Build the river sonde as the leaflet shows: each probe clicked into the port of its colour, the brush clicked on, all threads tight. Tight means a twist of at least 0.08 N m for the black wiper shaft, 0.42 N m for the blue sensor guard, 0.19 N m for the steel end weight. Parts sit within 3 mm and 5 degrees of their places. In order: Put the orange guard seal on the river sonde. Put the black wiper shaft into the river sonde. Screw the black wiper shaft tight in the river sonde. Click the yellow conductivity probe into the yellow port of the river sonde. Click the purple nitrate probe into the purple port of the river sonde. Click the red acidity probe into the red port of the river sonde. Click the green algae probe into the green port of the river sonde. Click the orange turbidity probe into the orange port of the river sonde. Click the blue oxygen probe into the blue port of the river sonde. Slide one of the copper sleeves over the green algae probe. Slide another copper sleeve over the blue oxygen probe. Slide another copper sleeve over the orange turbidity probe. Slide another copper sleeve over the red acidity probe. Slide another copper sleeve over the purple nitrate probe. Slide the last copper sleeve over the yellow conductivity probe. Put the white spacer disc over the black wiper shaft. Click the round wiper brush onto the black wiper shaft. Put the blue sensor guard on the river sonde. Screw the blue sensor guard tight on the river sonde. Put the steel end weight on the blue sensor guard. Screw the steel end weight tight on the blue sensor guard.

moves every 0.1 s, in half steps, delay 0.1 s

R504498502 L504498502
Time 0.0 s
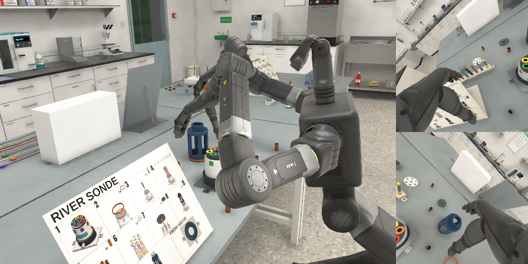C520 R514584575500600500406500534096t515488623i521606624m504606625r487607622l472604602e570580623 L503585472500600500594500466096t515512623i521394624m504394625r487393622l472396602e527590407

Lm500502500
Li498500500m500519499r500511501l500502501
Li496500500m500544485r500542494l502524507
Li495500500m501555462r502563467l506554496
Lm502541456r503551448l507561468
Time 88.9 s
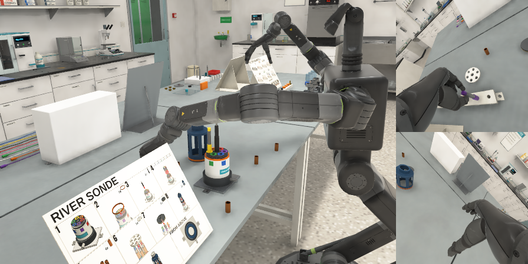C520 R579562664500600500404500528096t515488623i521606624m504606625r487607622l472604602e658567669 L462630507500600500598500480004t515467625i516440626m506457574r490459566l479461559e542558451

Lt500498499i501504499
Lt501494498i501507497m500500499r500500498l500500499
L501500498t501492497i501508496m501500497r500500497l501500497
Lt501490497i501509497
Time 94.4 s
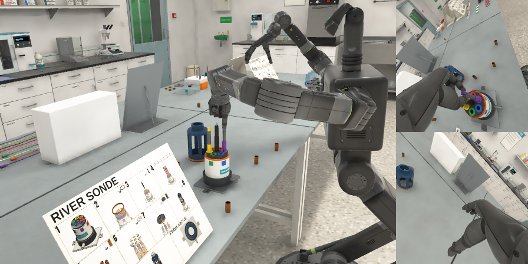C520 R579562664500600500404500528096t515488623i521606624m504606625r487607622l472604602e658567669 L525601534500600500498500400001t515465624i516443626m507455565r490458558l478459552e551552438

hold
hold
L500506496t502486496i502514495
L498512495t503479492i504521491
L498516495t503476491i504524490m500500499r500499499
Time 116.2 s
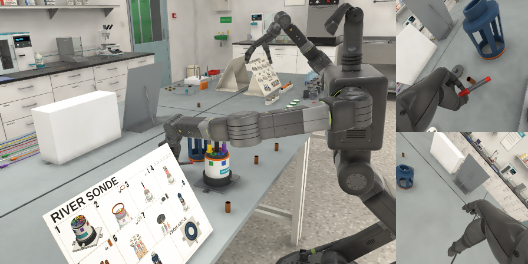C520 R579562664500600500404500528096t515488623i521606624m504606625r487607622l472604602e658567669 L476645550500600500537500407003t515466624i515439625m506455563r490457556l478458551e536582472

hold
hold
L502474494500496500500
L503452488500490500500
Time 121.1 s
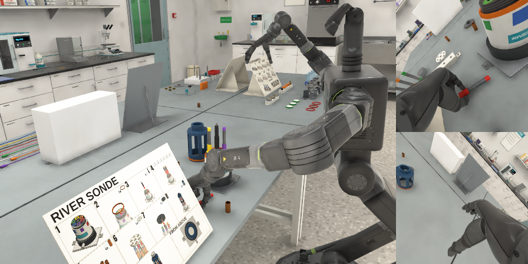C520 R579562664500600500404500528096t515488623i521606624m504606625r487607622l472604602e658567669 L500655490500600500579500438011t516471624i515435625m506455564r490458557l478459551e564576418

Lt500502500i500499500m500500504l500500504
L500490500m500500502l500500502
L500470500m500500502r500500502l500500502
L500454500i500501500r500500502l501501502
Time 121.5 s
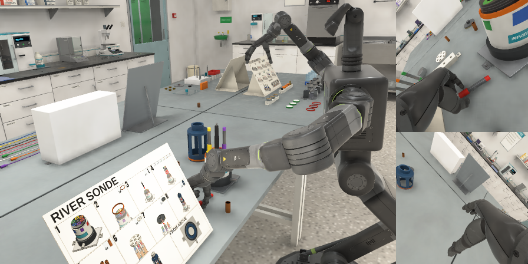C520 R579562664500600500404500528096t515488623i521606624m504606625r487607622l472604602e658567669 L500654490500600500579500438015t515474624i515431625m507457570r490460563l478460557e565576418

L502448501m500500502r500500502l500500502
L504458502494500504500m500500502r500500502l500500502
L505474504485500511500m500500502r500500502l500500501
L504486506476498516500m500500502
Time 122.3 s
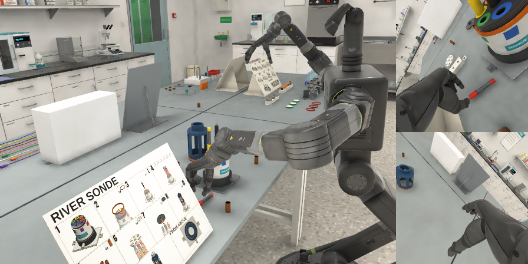C520 R579562664500600500404500528096t515488623i521606624m504606625r487607622l472604602e658567669 L501643491485597481579500439015t515474624i515432625m507457574r490460566l478461560e564574419

L506496507471500522500e470496529
L504496506471498522500
L506500507471498522500
L506506507475500518500
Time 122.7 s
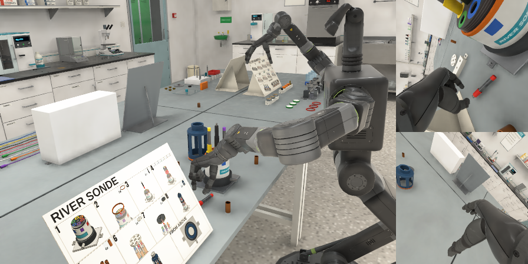C520 R579562664500600500404500528096t515488623i521606624m504606625r487607622l472604602e658567669 L502641492470587461580500440015t515474624i515432625m507456574r490460566l478461560e558573424

L505518504485500511500
L502526501
L501532498
L501526498
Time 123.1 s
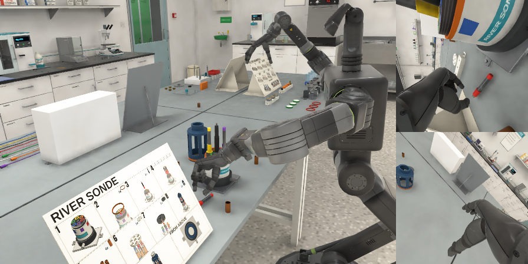C520 R579562664500600500404500528096t515488623i521606624m504606625r487607622l472604602e658567669 L502644492463579451580500440015t515474624i515432625m507456574r490460566l478461560e554576429

L501514498
hold
hold
hold
hold
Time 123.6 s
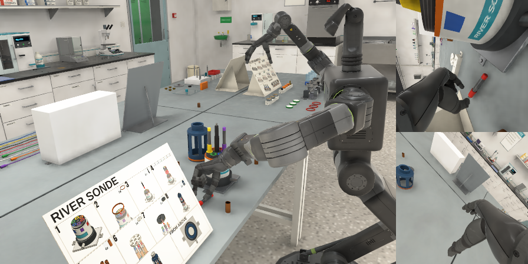C520 R579562664500600500404500528096t515488623i521606624m504606625r487607622l472604602e658567669 L502648492463579451580500440015t515474624i515432625m507456574r490460566l478461560e553577429

L502510501
L504520502500502500500
L504524502
L500520500e494504508
L501512498
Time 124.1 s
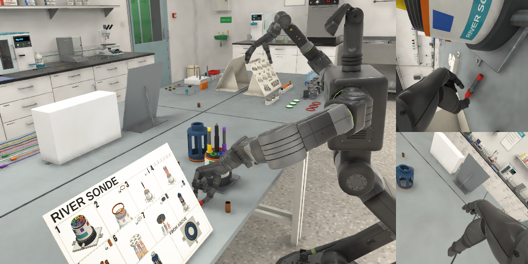C520 R579562664500600500404500528096t515488623i521606624m504606625r487607622l472604602e658567669 L503651493463579451579500439015t515474624i515432625m507456574r490460566l478461560e553579430

hold
L501500498
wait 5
L501502498
L501506498
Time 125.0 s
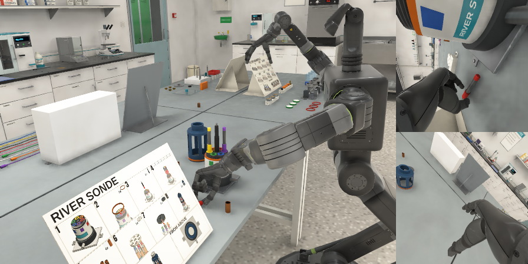C520 R579562664500600500404500528096t515488623i521606624m504606625r487607622l472604602e658567669 L503653493463579451579500439015t515474624i515432625m507456574r490460566l478461560e552579431

L501508498
L500508500
L500508500
L501508498
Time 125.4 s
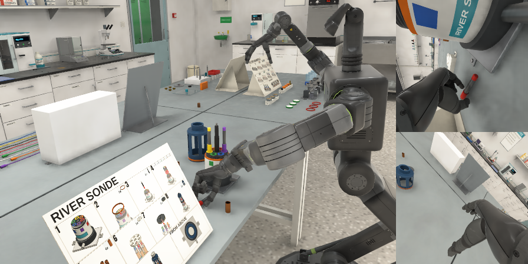C520 R579562664500600500404500528096t515488623i521606624m504606625r487607622l472604602e658567669 L503655493463579451579500439015t515474624i515432625m507456574r490460566l478461560e552580431

L501506498
L501498498
hold
hold
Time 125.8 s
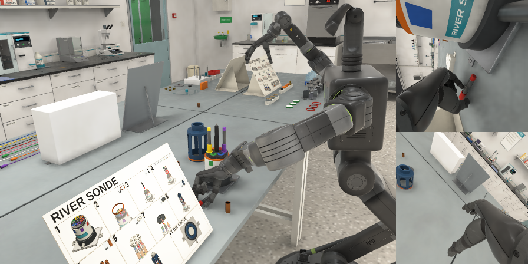C520 R579562664500600500404500528096t515488623i521606624m504606625r487607622l472604602e658567669 L503655493463579451579500439015t515474624i515432625m507456574r490460566l478461560e552580431

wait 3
Lt500498500i500502500
Lt500496500i500505500
Lt500496500i500505500
Lt500496500i500505500
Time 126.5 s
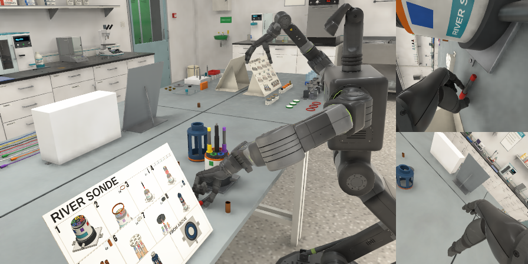C520 R579562664500600500404500528096t515488623i521606624m504606625r487607622l472604602e658567669 L503655493463579451579500439012t515472624i515435626m507456574r490460566l478461560e552580431

Lt500496500i501505500
Li501505500
Lt500496500i501506500
Lt499500500i500502500
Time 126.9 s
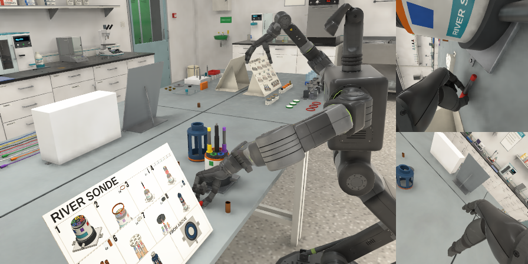C520 R579562664500600500404500528096t515488623i521606624m504606625r487607622l472604602e658567669 L503655493463579451579500439006t515468624i516439626m507456574r490460566l478461560e552580431

Lt500496499i500506498m500500499r500500499l501500499
Lt501493498i501508497m500500497r500500497l501500497
Lt501495498i501504498
Lt501494499i501504499m500500497r500500497
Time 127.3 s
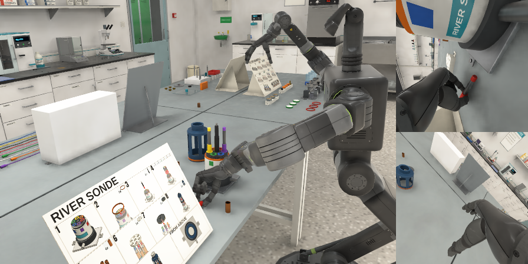C520 R579562664500600500404500528096t515488623i521606624m504606625r487607622l472604602e658567669 L503655493463579451579500439004t515468624i516441625m507456573r490460564l479461558e552580431

Lm500500497r500500497l500499498
Lm500500497r500499498
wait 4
L498502499
hold
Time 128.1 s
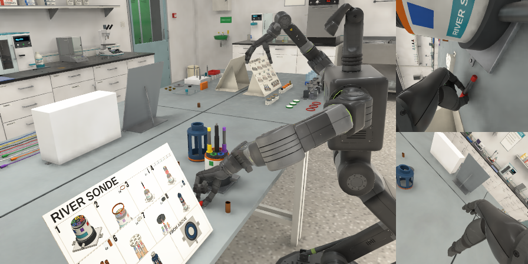C520 R579562664500600500404500528096t515488623i521606624m504606625r487607622l472604602e658567669 L503655493463579451579500439004t515468625i516440626m507456569r490459561l479460555e552580431

hold
hold
L500488500t501493498i501506498m500500499r500499499l500500499
L500476500t501491497i501508497m500500498r500499498l500499498
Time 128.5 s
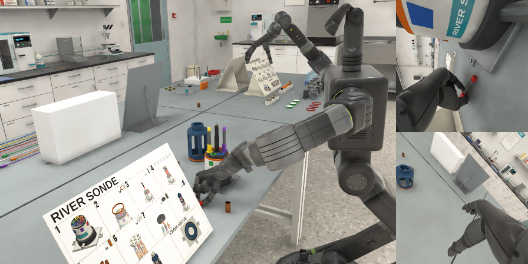C520 R579562664500600500404500528096t515488623i521606624m504606625r487607622l472604602e658567669 L503655493463579451579500439005t515468625i516441626m507456569r490459561l479460555e552580431

L498466499t501492498i501508498m500500497r500499497
L499462497t500495499i500505499
L501458498m499500500r499500500
L500454500r500500501l500501501
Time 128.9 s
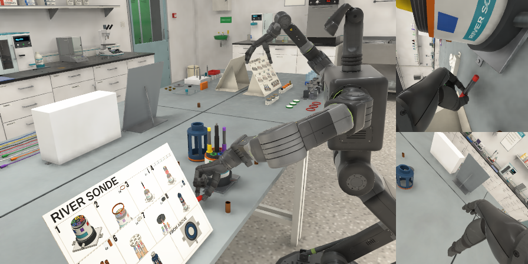C520 R579562664500600500404500528096t515488623i521606624m504606625r487607622l472604602e658567669 L502648493463579451579500439004t515468625i516441626m507456566r490458558l478459553e553578430

L500458500
L499466497
L501480498
hold
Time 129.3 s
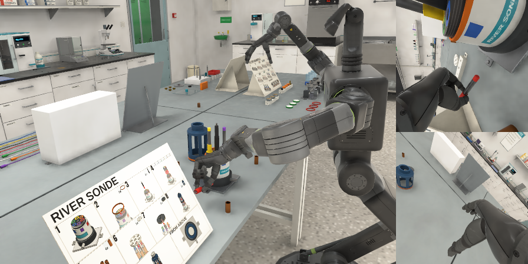C520 R579562664500600500404500528096t515488623i521606624m504606625r487607622l472604602e658567669 L502641493463579451579500439005t515468625i516440626m506456567r490458560l478460554e554575428

hold
hold
hold
L498488499509490493500
L494478499520480489500e501482498
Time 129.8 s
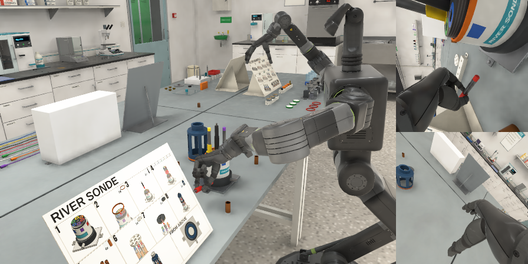C520 R579562664500600500404500528096t515488623i521606624m504606625r487607622l472604602e658567669 L502640493463579452580500439005t515468625i516440626m506456567r490458560l478460554e554575428

L488474502526476489500t501494498i501506498m500500501e504486495
L486478503528478490500i501505498e507494494
L482484506530478495500e508502492
L480492507532480501500e504502495
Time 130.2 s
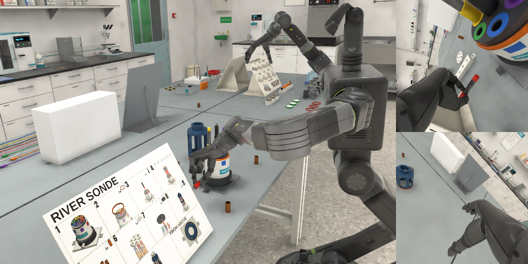C520 R579562664500600500404500528096t515488623i521606624m504606625r487607622l472604602e658567669 L500636494477590463588504453004t515468624i516440626m506456567r490458560l478460554e555572427

L476494510532480503500e504506495
L474494511532480503500
L473494512533480503500
L476500511533480503500
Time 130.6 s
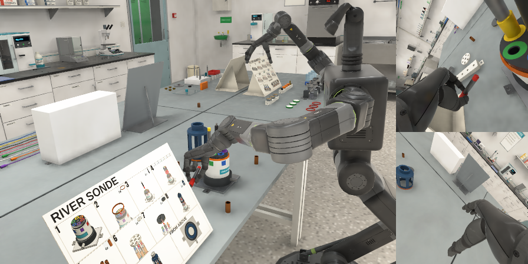C520 R579562664500600500404500528096t515488623i521606624m504606625r487607622l472604602e658567669 L495635497480596481594514469004t515467624i516440626m506456568r490458560l478460554e556574426

L474496511533480503500
L474496511532480503500
L476498511532480503500
L475498513533480503500
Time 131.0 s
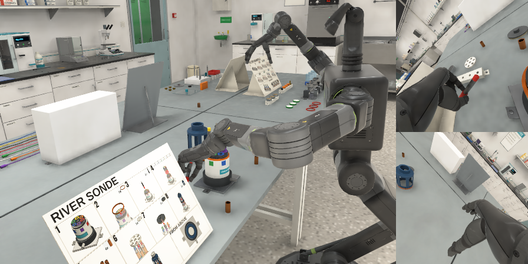C520 R579562664500600500404500528096t515488623i521606624m504606625r487607622l472604602e658567669 L489635501479598503597521489004t515467624i516440626m506456568r490458560l478460554e556577426

L476498511533480503500
L476498511533480503500
L476498511534480501500e496510505
L476498511532480501500
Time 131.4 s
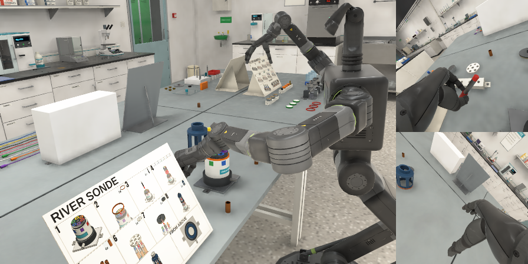C520 R579562664500600500404500528096t515488623i521606624m504606625r487607622l472604602e658567669 L485635504476595520597523507004t515467624i516440626m506456568r490458560l478460554e556580426

L476498511532478503500
L477498512532480503500
L477500512533480503500
L476500511533478503500
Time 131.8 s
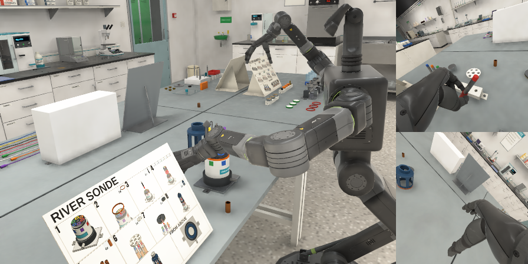C520 R579562664500600500404500528096t515488623i521606624m504606625r487607622l472604602e658567669 L479635507471588538595520526004t515467624i516440626m506456568r490458560l478460554e555582427

L477500514533478503500
L477498514532480503500
L477500512532480503500
L477500512532480503500e494518515
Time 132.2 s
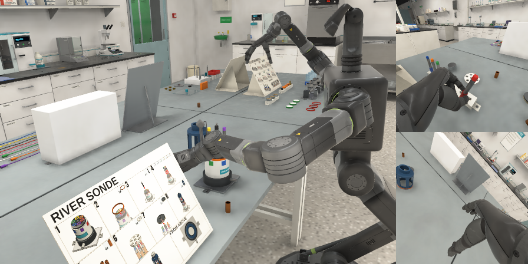C520 R579562664500600500404500528096t515488623i521606624m504606625r487607622l472604602e658567669 L474635511463577552589514544004t515467624i516440626m506456568r490458560l478460554e554587430

L480502511532480503500e494520515
L483506510532480503500e496524516
L485516509525484502500
L486520507519488502500
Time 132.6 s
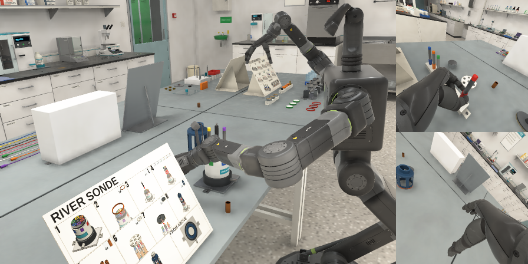C520 R579562664500600500404500528096t515488623i521606624m504606625r487607622l472604602e658567669 L469636514453562562581503559004t515467624i516440626m506456568r490458560l478460554e553593434

L491528507511494500500
L495532502
L500522500
hold
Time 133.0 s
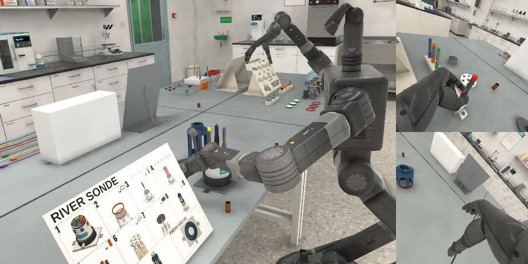C520 R579562664500600500404500528096t515488623i521606624m504606625r487607622l472604602e658567669 L467642515451559564579500561004t515467624i516440626m506456568r490458560l478460554e553598436

L501498498
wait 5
L501496498
hold
hold
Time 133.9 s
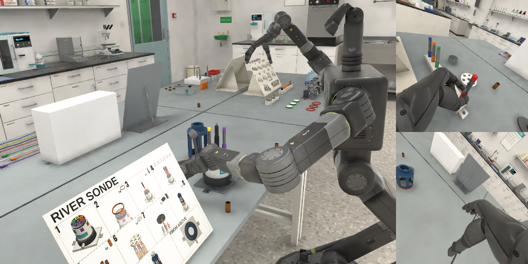C520 R579562664500600500404500528096t515488623i521606624m504606625r487607622l472604602e658567669 L467642515451559564579500561004t515467624i516440626m506456568r490458560l478460554e553598436

hold
L503500499
L503504499
L501508498
L501510498
L501510498
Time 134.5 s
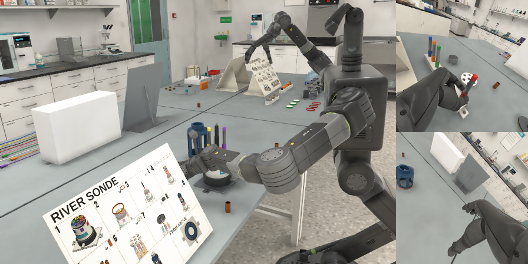C520 R579562664500600500404500528096t515488623i521606624m504606625r487607622l472604602e658567669 L467643515451559564579500561004t515467624i516440626m506456568r490458560l478460554e553598436

L501510498
L501510498
L501508498
L501506498
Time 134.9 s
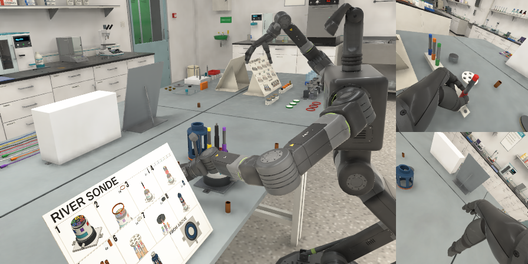C520 R579562664500600500404500528096t515488623i521606624m504606625r487607622l472604602e658567669 L468645515451559564579500561004t515467624i516440626m506456568r490458560l478460554e553599436

hold
hold
hold
hold
